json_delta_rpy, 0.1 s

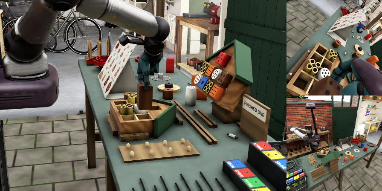R 453 -2 206, 0 0 -100, 5 100 0, 43, tips 15 16 124, 24 75 125, 6 74 125, -10 42 56, -22 42 51. Base. Camera 158 -1192 561, 23 92 -31, 97 -23 2

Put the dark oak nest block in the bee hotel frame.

{"arm": {"position": {"x": 1.1, "y": 6.0, "z": -3.8}, "rotation": {"roll": -0.1, "pitch": 0.1, "yaw": 0.8}, "grip": 0.30}}
